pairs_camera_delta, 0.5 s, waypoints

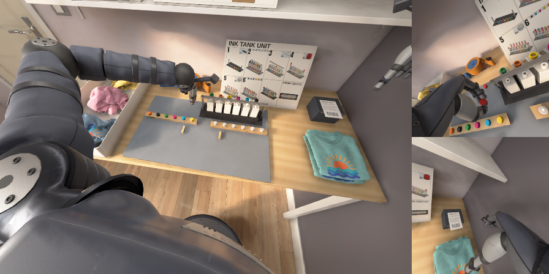R 527 -169 447, 0 56 83, 81 -49 32, 96, tips 15 -12 123, 21 106 124, 4 106 125, -13 107 122, -28 104 102. L -61 -172 707, -1 56 83, 3 83 -56, 10, tips 15 -33 124, 24 -58 126, 6 -57 125, -10 -42 56, -22 -42 51. Base. Head 27 56. Camera 619, 0 -56 -83

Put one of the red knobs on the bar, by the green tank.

R: position x=+0 y=+1 z=+0 | L: position x=+45 y=-42 z=+18 rotation rx=+0.2 ry=+6.9 rz=+9.8 grip=-10 thumb thumb_x=+2 thumb_y=-12 thumb_z=-4 index index_x=-2 index_y=+8 index_z=-3 middle middle_x=+0 middle_y=+4 middle_z=-2 ring ring_x=+0 ring_y=+0 ring_z=+0 little little_x=+0 little_y=+0 little_z=+0 | base forward=+0 left=+0 turn_left=+0.0
